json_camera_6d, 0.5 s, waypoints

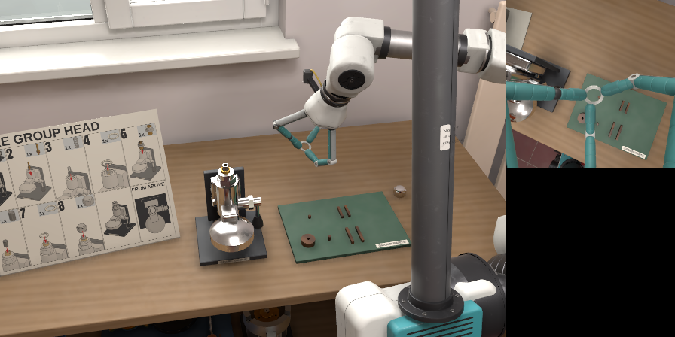R 105 -33 1242, -24 52 82, 97 15 19, 20, tips 0 -13 167, 20 11 167, -13 7 167. Base. Camera 928, -2 -79 -61
{"arm": {"position": [0.105, -0.033, 1.242], "rotation": [0.025, -0.838, 0.545, 0.969, 0.154, 0.191], "gripper": 0.020, "thumb": [0.000, -0.013, 0.167], "index": [0.020, 0.011, 0.167], "middle": [-0.013, 0.007, 0.167]}, "base": [0.000, 0.000, 0.000]}

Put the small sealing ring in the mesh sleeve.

{"arm": {"position": [-0.029, -0.006, 1.190], "rotation": [-0.236, -0.676, 0.698, 0.968, -0.101, 0.230], "gripper": 0.006, "thumb": [0.000, -0.005, 0.163], "index": [0.009, 0.005, 0.162], "middle": [-0.002, 0.001, 0.161]}, "base": [0.000, 0.000, 0.000]}
